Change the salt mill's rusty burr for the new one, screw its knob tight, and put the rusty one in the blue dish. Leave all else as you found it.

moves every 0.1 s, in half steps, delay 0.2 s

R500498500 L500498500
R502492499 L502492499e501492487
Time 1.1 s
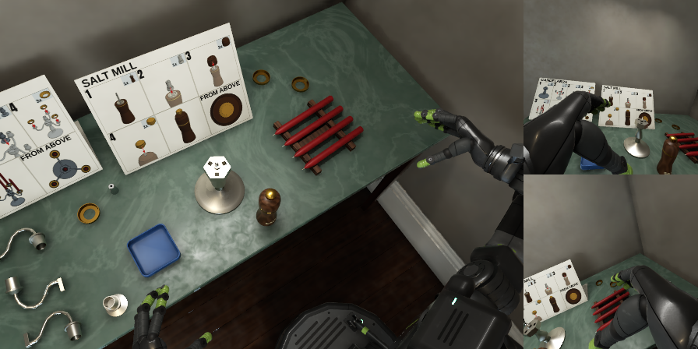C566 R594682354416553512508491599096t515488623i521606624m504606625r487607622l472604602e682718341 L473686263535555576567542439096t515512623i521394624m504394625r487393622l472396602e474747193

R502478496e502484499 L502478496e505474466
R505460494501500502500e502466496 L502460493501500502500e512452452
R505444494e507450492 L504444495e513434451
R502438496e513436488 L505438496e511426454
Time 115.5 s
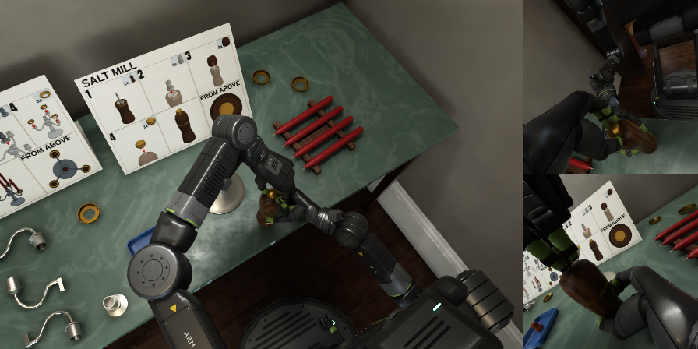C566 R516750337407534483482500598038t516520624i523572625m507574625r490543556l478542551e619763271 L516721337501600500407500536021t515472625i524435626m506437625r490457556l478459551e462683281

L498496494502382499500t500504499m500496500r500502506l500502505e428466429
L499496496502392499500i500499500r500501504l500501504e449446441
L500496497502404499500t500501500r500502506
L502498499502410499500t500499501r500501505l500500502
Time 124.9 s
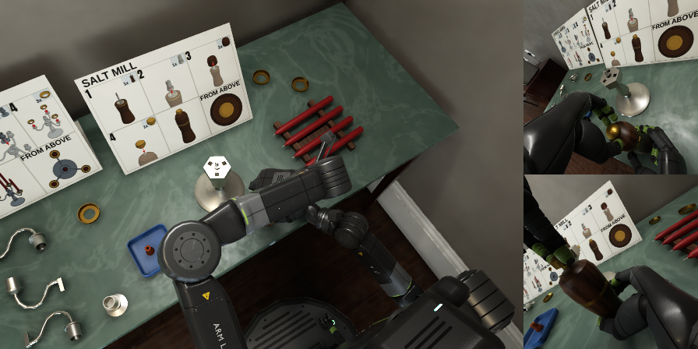C566 R516750337407534483482500598038t515520624i525572625m506574626r490543556l478542551e619763271 L516721337501600501599499485030t515476624i524431626m506431626r490460565l479461559e478663287

hold
hold
hold
hold
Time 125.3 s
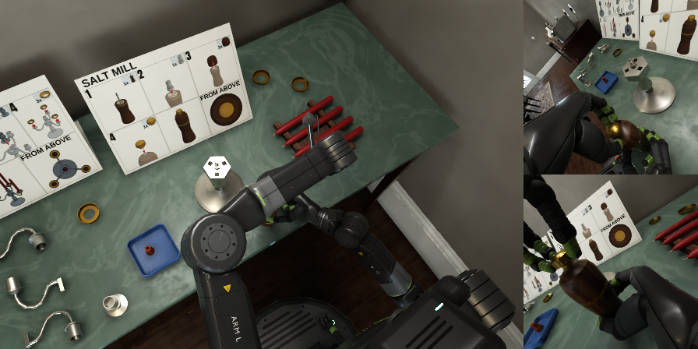C566 R516750337407534483482500598038t516520624i525572625m506574626r490543556l478542551e619763271 L516721337500600500597500523030t515476624i524431626m506431626r490460565l479461559e486663289

hold
L499500498
hold
hold
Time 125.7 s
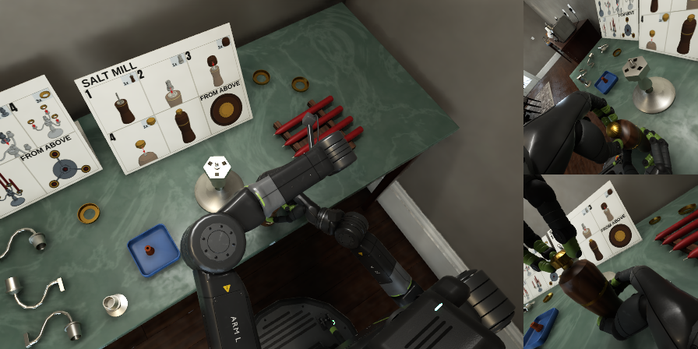C566 R516750337407534483482500598038t516520624i525572625m506574626r490543556l478542551e619763271 L516721337500600500597500523030t515476624i524431626m506431626r490460565l479461559e486663289

hold
Lt500496500i500505500m500505500
L499500496i500506500m500506500
L499500496501502502500t500496500i500506500m500506500
Lt500496500i500505499m500500499
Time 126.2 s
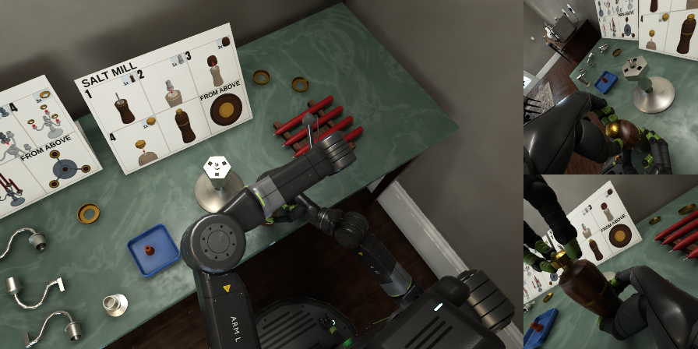C566 R516750337407534483482500598038t516520624i525572625m506574626r490543556l478542551e619763271 L516721337500600500597500523026t515474624i524433626m506433626r490460565l479461559e486663289

L499498498500504500500t499500500i499502499m500502499
L499498498499510498500t500491498i499505499m500506498r500499499l500500499
L498498497500548500500t501482494i498509497m499511496r500500497l501500497
L498498497500590500500m499509497
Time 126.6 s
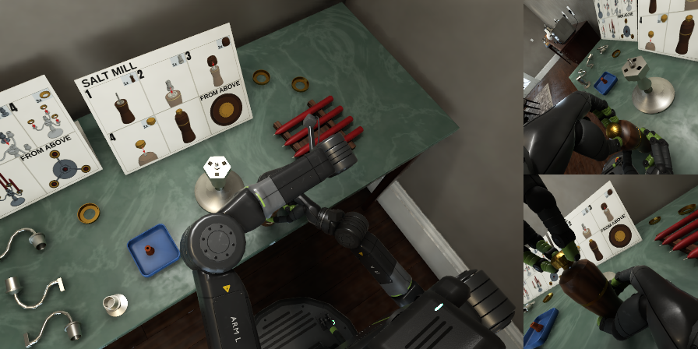C566 R516750337407534483482500598038t516520624i525572625m506574626r490543556l478542551e619763271 L516722337500600500598500521021t515472624i524437625m506435625r490460565l479461559e485663289

L496498495500618500500i499509497m499509497r500500497
L496498495500622500500t501481494i499510497m500510496r500500497l501500498
L498498497500622500500t501479493i498512497m500512496l500500498
L499498498500622500500t501476492i498513496m500513495r500500497l500500498
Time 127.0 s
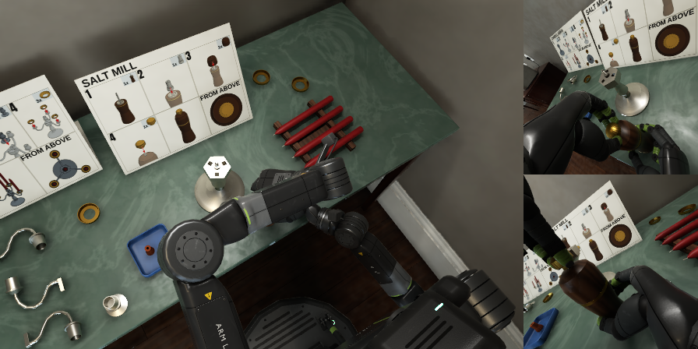C566 R516750337407534483482500598038t515520624i525572625m506574626r490543556l478542551e619763271 L516722336500600500592500462018t516470624i524438625m506437625r490460562l479461557e477660285

L497498500499620498500r500500497l500500498
L496498498499620498500m500512495l500499498
L496498498500616497500t501476491r500499498l500499498
L497498500500606497500
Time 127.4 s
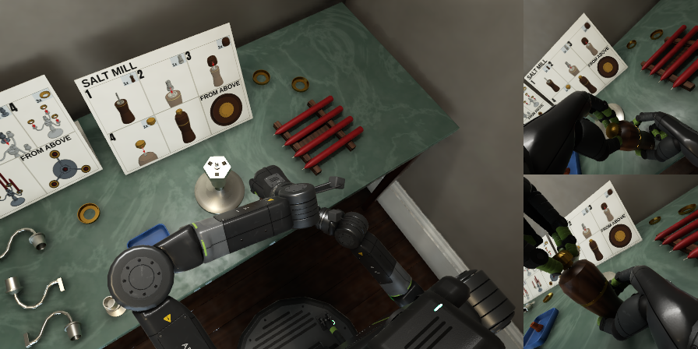C566 R516750337407534483482500598038t515520624i525572625m506574626r490543556l478542551e619763271 L516722336499600500534500406017t516471624i524439625m506438625r491460559l479461554e459660275

L498500501500598497500e460528462
L500498503500592500500r499499499l500499499
L500498503499590498500
L500498503499588498500
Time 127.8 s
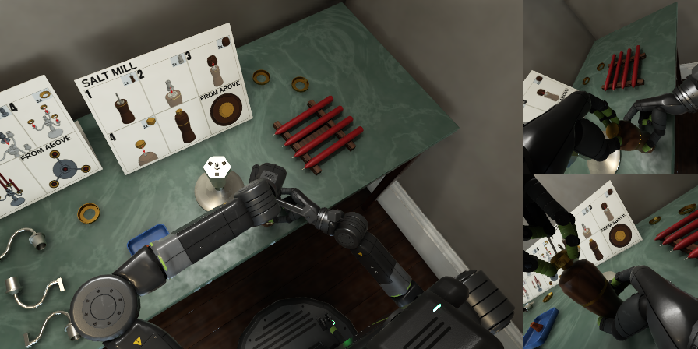C566 R516750336407534483482500598038t515520624i525572625m506574625r490543556l478542551e619763271 L515722336499600500471500404017t516470624i525439625m507437625r491459557l479460552e446667265

L500498503499588498500i497511496r500498499l500499499e505564516
L500498500499592498500
L501500502499600498500
L501498502499612498500
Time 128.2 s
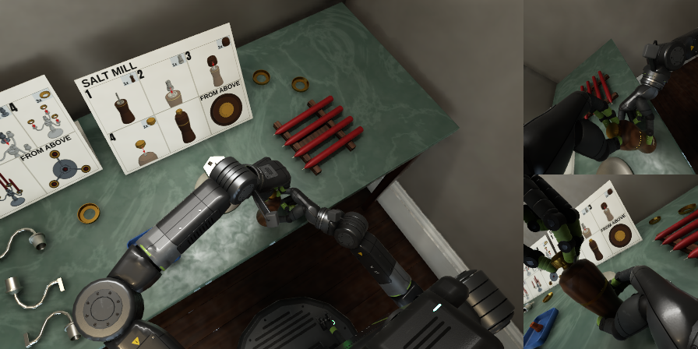C566 R516750337408534483482500598038t516520624i525572625m506574625r490543556l478542551e619763271 L515722337499600501417500444017t516470624i524439625m507437626r490458556l478458551e445675265

L503498500497620500500e579520573
L504498499497614500500
L504498499497578500500
hold
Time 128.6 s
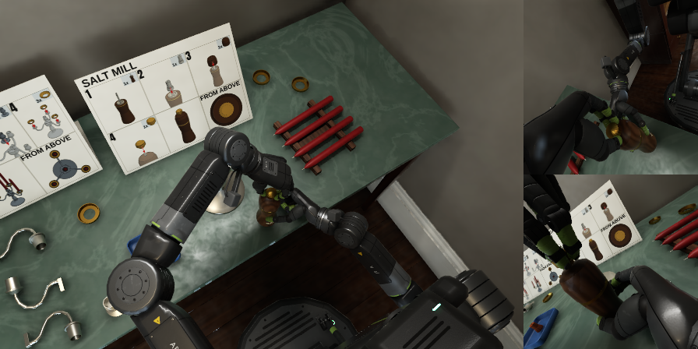C566 R516750337407534483482500598038t516520624i525572625m506574626r490543556l478542551e619763271 L515722337500600501401500516017t516470624i524438625m507437626r490457556l478458551e455684275

L500498497498506501500
L498498497
hold
Lt500488496i499506498m499506497
